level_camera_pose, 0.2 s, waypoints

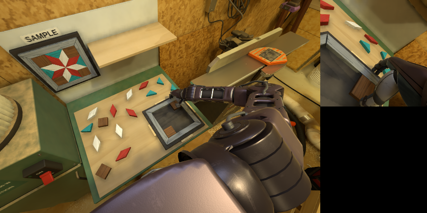R 89 657 444, 0 100 0, -53 0 85, 64, tips 12 1 105, 20 77 105, 5 77 105, -9 34 51, -18 33 46. Base. Head -32 58. Camera 727, 0 85 53, 100 0 0
R522664361500600500447500585064t500500500i500500500m500500500r500500500l500500500 B500500500 E500500

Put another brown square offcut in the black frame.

R515663354500600500443500582064i500501500r500500504
